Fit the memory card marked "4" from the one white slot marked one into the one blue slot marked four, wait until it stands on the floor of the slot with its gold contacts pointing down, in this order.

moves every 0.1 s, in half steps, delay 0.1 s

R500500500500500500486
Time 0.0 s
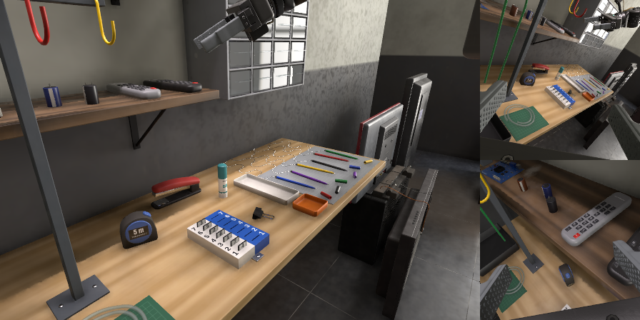C522 R482501391416552482476496597110e586433434 L454519246505510599597477497110e513501159

R501506498500498500500
R507516494501496498476
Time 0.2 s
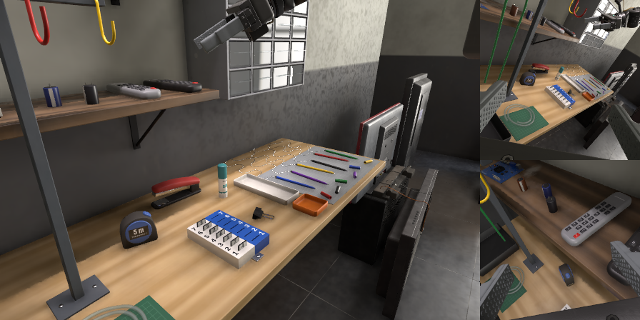C522 R482501391417552481476496597096e586433434 L454519246505510599597477497110e513501159

R514538488503492495500
R520564483504486493485
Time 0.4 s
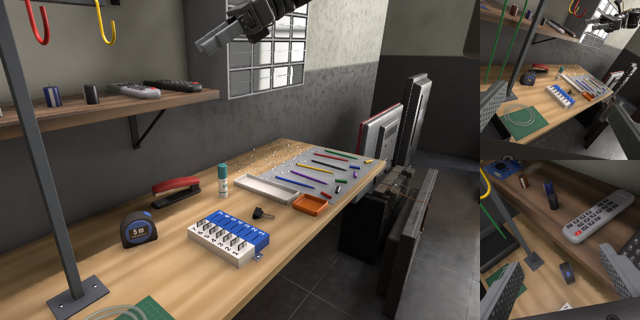C522 R483504390418553480473495596081e585435435 L454519246505510599597477497110e513501159

R527586477504482491500
R533602473505478486485
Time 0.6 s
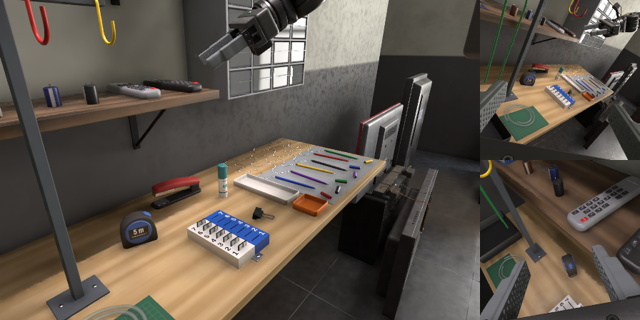C522 R485513388421556476467495594067e583438436 L454519246505510599597477497110e513501159

R538610470507476486500
R538614470507476486485
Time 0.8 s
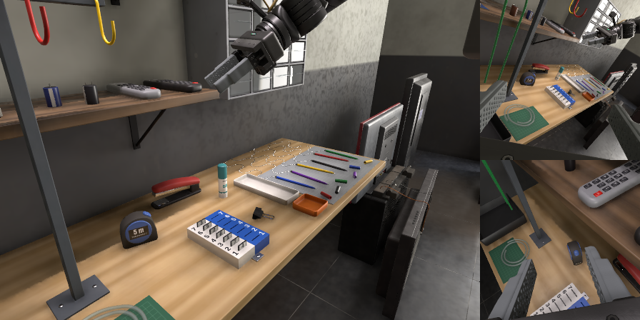C522 R489524385426560470459495591053e578442438 L454519246505510599597477497110e513501159

R539614468507476486500
R538612470507476486485
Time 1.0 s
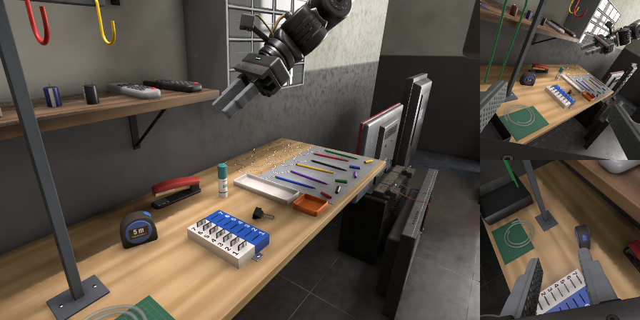C522 R493535381432564466451495587039e572448439 L454519246505510599597477497110e513501159

R538610470507476486500
R540612470507476486485
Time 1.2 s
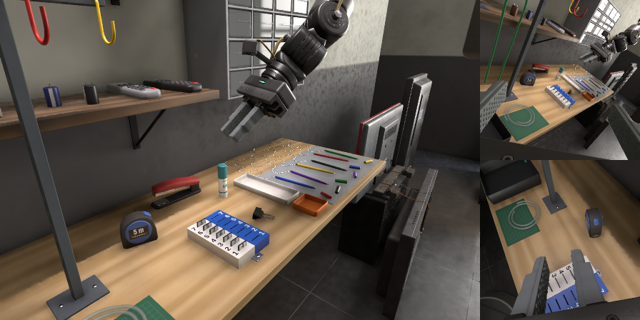C522 R496546379438568462444495583025e567453440 L454519246505510599597477497110e513501159

R540612470507476486500
R540612472507476486500
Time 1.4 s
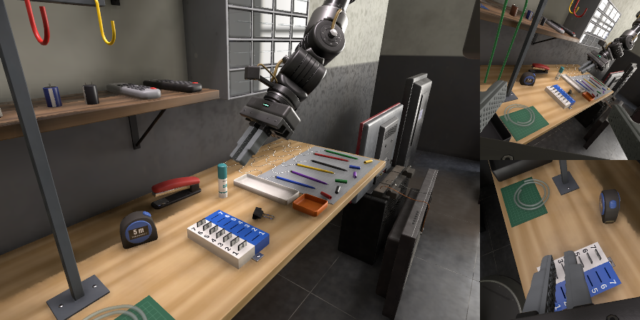C522 R500558375444572458437496578011e561460439 L454519246505510599597477497110e513501159

R538606472507476486500
R534594477507480486500
